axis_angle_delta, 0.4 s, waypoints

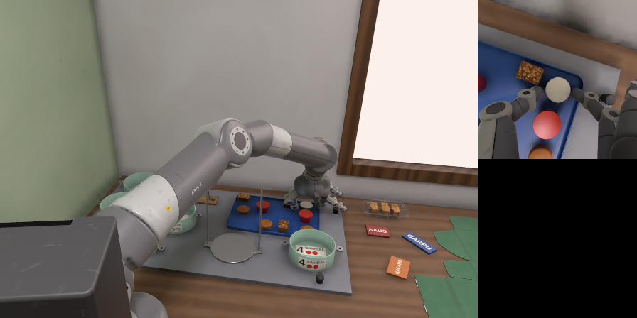R 727 -523 43, 41 -6 -91, -1 -100 6, 49, tips 0 -38 176, 30 122 159, 0 35 178, -30 122 159. Base. Camera -344 -183 777, 89 -9 -45, -9 -100 1

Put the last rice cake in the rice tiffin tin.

position: 0.0 -0.1 0.0; rotation: 0.25 0.95 0.16 0.1; gripper: 3.2; thumb: 0.0 1.2 0.0; index: 0.0 0.3 -0.3; middle: 0.0 -1.2 0.0; ring: 0.0 0.4 -0.4
base: 0.0 0.0 0.0
